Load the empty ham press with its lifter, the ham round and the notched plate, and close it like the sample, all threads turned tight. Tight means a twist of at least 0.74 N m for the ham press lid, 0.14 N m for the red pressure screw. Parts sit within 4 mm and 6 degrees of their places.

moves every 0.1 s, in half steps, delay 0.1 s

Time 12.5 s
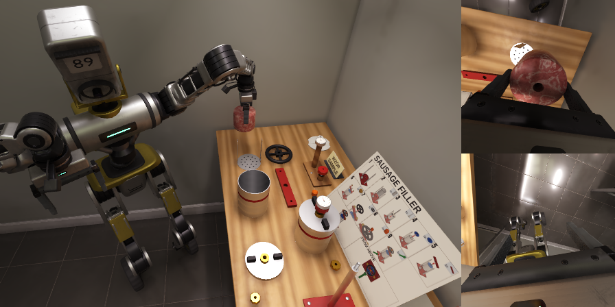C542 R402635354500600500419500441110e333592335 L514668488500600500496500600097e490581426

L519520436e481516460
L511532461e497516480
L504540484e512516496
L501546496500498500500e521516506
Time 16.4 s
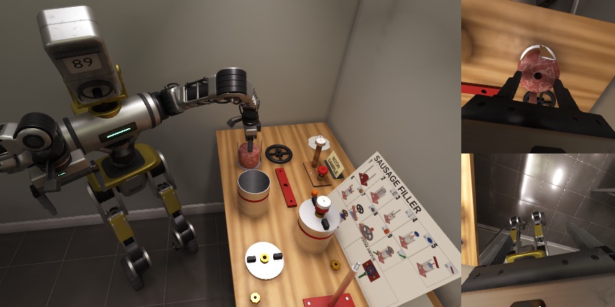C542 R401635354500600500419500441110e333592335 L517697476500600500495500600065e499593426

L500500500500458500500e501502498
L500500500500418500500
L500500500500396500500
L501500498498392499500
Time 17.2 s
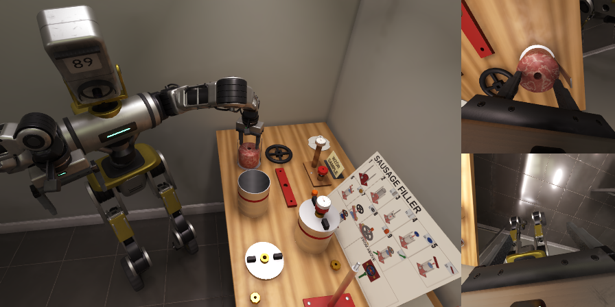C542 R401635354500600500419500441110e333592335 L517697476500600500403500524065e499599421

L500506500500436500500
L500510500
L500512500
L500512500
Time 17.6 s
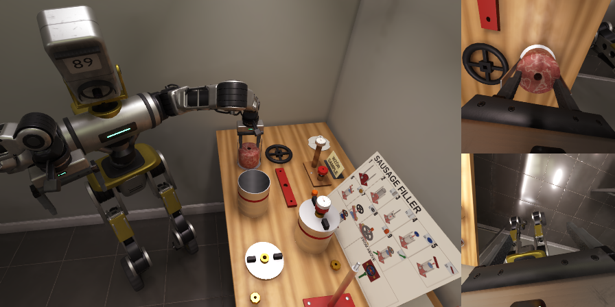C542 R401635354500600500419500441110e333592335 L518698476500600500400500496065e499600421

hold
L500502500500500500526
hold
L500502500
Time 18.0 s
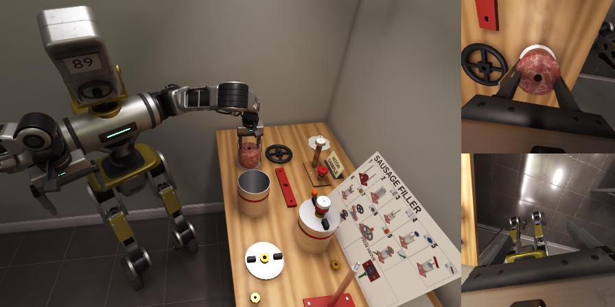C542 R401635354500600500419500441110e333592335 L518699476500600500400500496078e500601421

hold
hold
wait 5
L498486499499500497500
L498464499
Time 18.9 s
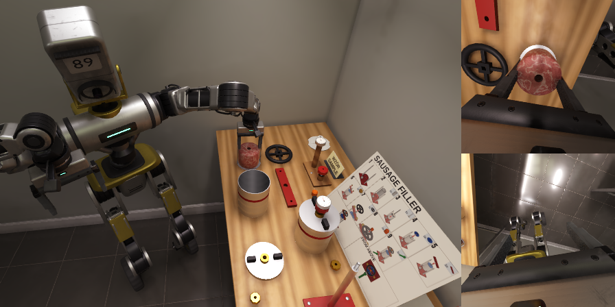C542 R401635354500600500419500441110e333592335 L518699476499600500400499496079e500601421

L500428500
L501400498
L504388491501498498500
L510390480501494498500e441456474
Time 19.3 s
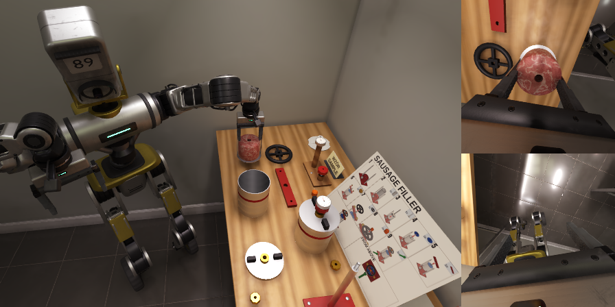C542 R401635354500600500419500441110e333592335 L518681475500600500400500495079e491593417

L519402458499488497500
L530414436499482497500
L537428418500480500500
L540440411500478500500
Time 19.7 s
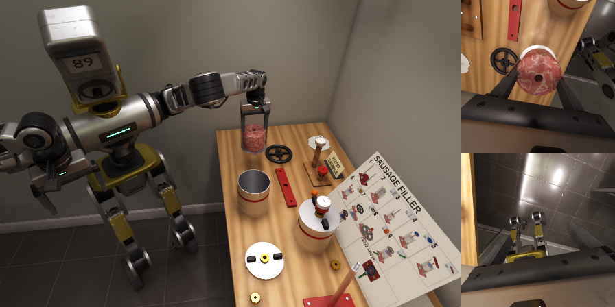C542 R401635354500600500419500441110e333592335 L523663463500600500401500484079e479590409

L542450407501474498500e460514467
L545458404501472498500e467514474
L546468400498472499500
L545476399498474499500
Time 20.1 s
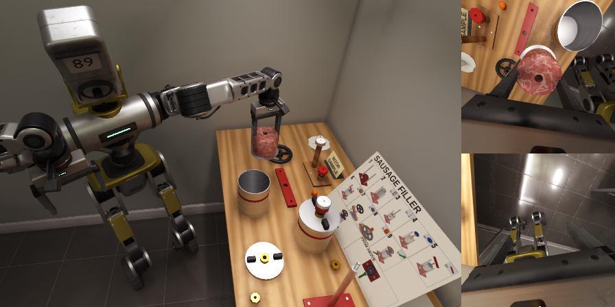C542 R401635354500600500419500441110e333592335 L533654443500600500406500465079e473594402

L546484402498474499500
L542490407501474498500e502520490
L533492429501480498500
L520492454499488497500
